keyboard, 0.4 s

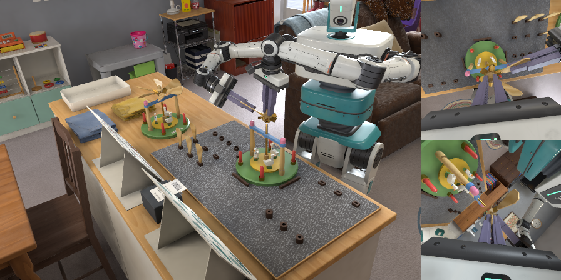R 111 622 1238, 73 29 -62, 56 -78 29, 3. L 169 611 1188, -2 99 15, -56 -14 82, 15. Base. Camera 889, -4 52 85, 100 7 0

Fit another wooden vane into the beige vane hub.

R> z13 L> x14
